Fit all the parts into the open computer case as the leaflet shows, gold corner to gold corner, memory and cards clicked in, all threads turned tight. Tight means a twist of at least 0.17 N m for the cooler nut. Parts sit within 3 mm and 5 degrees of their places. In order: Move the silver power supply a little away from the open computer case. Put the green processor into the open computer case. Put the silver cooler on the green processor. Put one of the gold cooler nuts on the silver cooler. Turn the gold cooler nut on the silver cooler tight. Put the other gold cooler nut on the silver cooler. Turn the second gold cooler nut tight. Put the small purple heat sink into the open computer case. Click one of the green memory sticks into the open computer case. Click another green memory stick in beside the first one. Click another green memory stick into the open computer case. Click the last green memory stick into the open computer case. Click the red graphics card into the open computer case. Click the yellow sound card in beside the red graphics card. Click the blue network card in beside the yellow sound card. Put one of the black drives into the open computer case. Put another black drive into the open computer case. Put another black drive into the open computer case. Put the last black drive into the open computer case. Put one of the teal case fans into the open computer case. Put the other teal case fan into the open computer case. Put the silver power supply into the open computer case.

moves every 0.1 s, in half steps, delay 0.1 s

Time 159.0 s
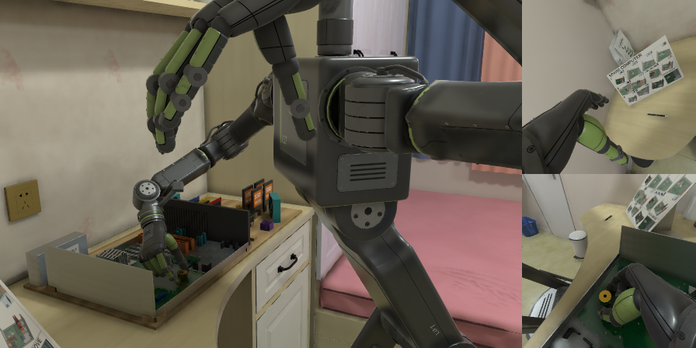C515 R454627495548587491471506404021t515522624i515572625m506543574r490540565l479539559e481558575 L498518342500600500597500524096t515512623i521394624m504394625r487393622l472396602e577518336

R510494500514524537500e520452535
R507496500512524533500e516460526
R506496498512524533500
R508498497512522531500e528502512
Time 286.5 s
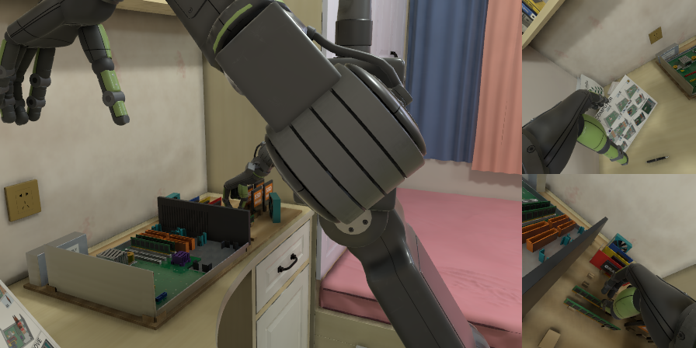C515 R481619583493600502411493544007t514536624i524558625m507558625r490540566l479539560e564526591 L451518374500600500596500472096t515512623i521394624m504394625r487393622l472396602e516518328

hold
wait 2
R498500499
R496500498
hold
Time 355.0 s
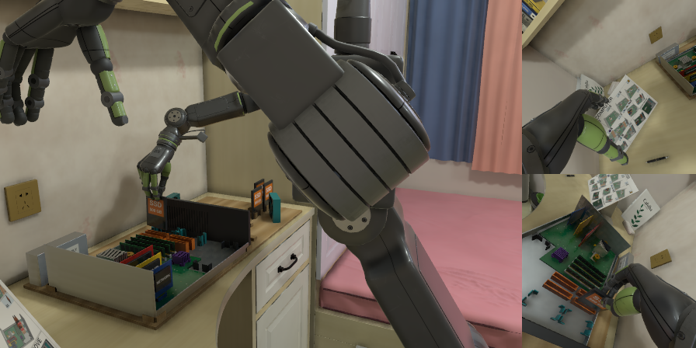C515 R428598556491600504455499411002t516539624i524556625m506556626r490543556l478542551e512530580 L450518374500600500596500472096t515512623i521394624m504394625r487393622l472396602e517518328

hold
hold
hold
R504496502
R505496502
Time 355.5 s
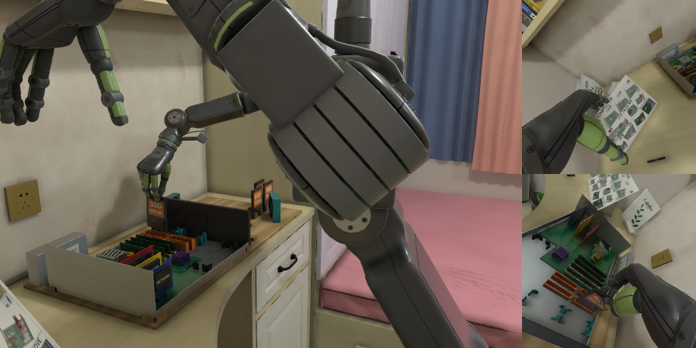C515 R428598556491600504455499411002t516539625i524556625m506555626r490543556l478542551e512530580 L450518374500600500596500472096t515512623i521394624m504394625r487393622l472396602e517518328

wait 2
R502498501
hold
R502500501499498502500
R501504503498496504500
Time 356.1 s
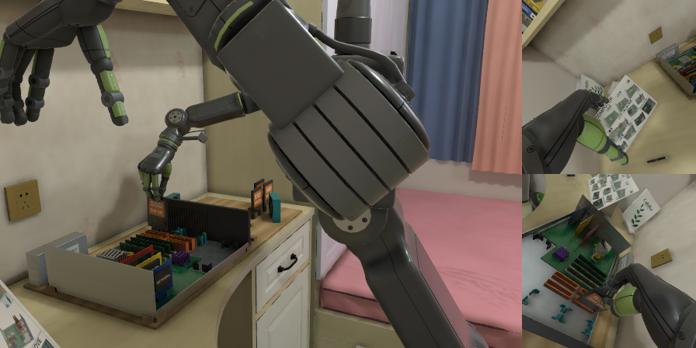C515 R428598556491600503456499410002t516539625i524556625m506555626r490543556l478542551e512530580 L450518374500600500596500472096t515512623i521394624m504394625r487393622l472396602e517518328

R501508503498496504500
R501508503
R502506501
R503506499
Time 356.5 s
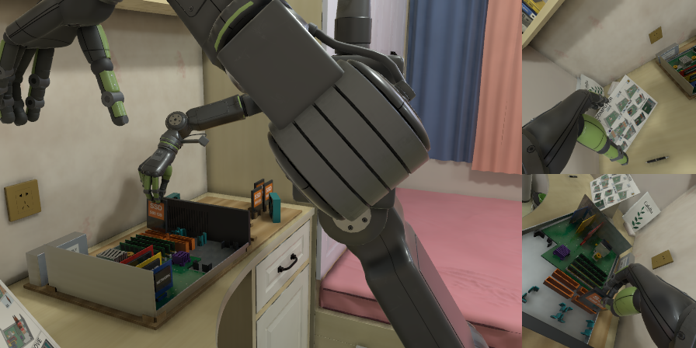C515 R428600557489599502457498410002t516539625i524556625m506555626r490543556l478542551e512532580 L450518374500600500596500472096t515512623i521394624m504394625r487393622l472396602e517518328

R503506499498500499500
hold
R499500502498500495500
R496500505497500492500
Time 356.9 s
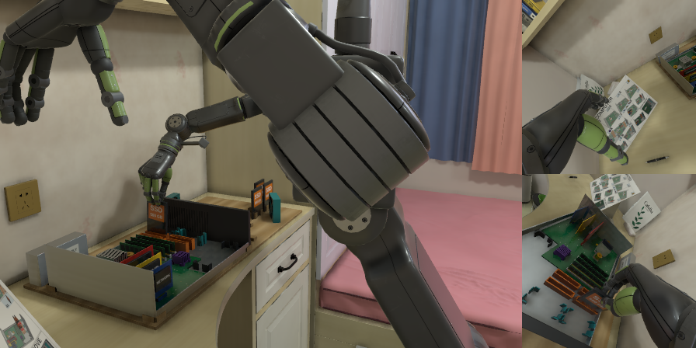C515 R428601557490600501457497410002t516539625i524556625m506555626r490543556l478542551e512532580 L450518374500600500596500472096t515512623i521394624m504394625r487393622l472396602e517518328

R493502506495500491500
R491502505493500490500
R494502504495500491500
hold
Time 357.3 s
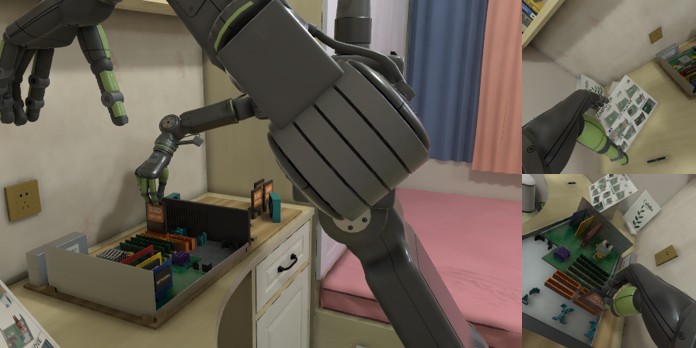C515 R426602558498600497457497410002t516539625i524556625m506555626r490543556l478542551e505534575 L450518374500600500596500472096t515512623i521394624m504394625r487393622l472396602e517518328

R502498501
hold
hold
R502512501
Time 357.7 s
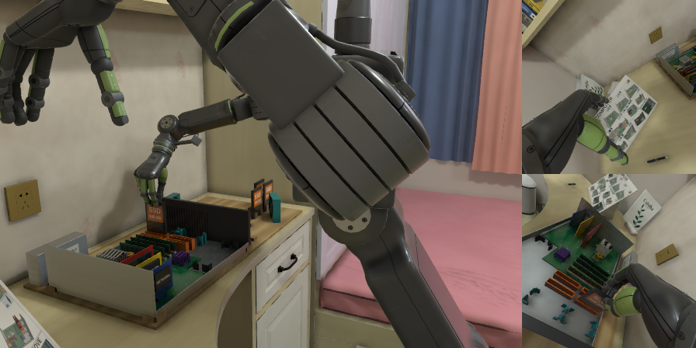C515 R426602558499600497457497410002t516539625i524556625m506555626r490543556l478542551e505534575 L450518374500600500596500472096t515512623i521394624m504394625r487393622l472396602e517518328

R502526501
R502528501
R502518501
R502508501t503520492i497489496m499488494
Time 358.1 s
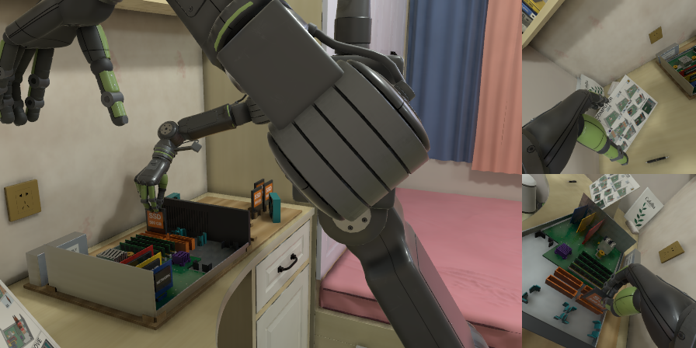C515 R426608558499600497457497410002t516539625i524556625m506555626r490543556l478542551e504537574 L450518374500600500596500472096t515512623i521394624m504394625r487393622l472396602e517518328

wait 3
Rt502515495i498492497m499491496
Rt501505499i499497499m500497499
Rt500499500i500501500m500501500
Rt500497500i500503500m500503500
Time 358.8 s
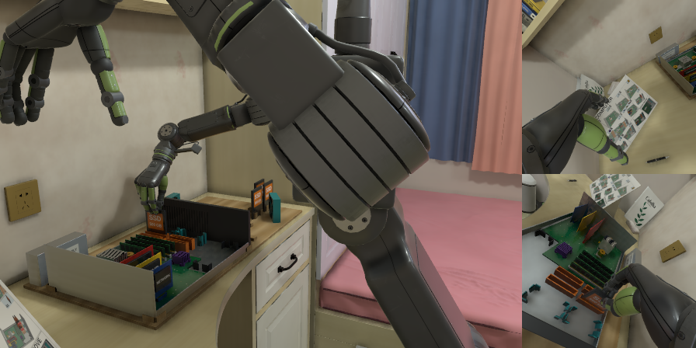C515 R426608558499600497457497410003t516538625i523556625m507555626r490543556l478542551e504538573 L450518374500600500596500472096t515512623i521394624m504394625r487393622l472396602e517518328

Rt500497500i500504500m500504500
hold
Rt500498500i500501500m500502500r500499502l500499501
Rr500497503l501497503
